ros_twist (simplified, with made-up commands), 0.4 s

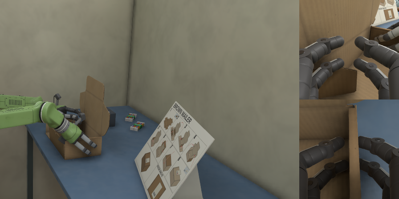R 576 -102 37, 75 1 -66, 1 -100 -1, 13, tips 18 -13 143, 18 16 143, -18 16 144, -18 -8 142. L 577 83 100, 56 -83 -8, -83 -56 -2, 14, tips 18 15 147, 18 -15 147, -18 -15 146, -18 15 147. Base. Camera 91 -1362 603, 50 83 -25, 87 -49 9

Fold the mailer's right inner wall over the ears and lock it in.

right_twist: {linear: {x: 0.012, y: 0.012, z: 0.061}, angular: {x: 0.00, y: 0.14, z: 0.03}}
right_gripper: {position: 0.000}
right_thumb: {thumb_x: 0.000, thumb_y: 0.007, thumb_z: -0.002}
right_index: {index_x: 0.000, index_y: -0.009, index_z: -0.002}
right_middle: {middle_x: 0.000, middle_y: -0.012, middle_z: -0.002}
right_ring: {ring_x: 0.000, ring_y: 0.010, ring_z: -0.001}
left_twist: {linear: {x: 0.016, y: 0.002, z: 0.016}, angular: {x: 0.01, y: -0.03, z: 0.00}}
left_gripper: {position: 0.013}
left_thumb: {thumb_x: 0.000, thumb_y: 0.000, thumb_z: 0.000}
left_index: {index_x: 0.000, index_y: 0.000, index_z: 0.000}
left_middle: {middle_x: 0.000, middle_y: 0.003, middle_z: 0.001}
left_ring: {ring_x: 0.000, ring_y: 0.000, ring_z: 0.000}
cmd_vel: {linear: {x: 0.001, y: 0.000}, angular: {z: 0.002}}
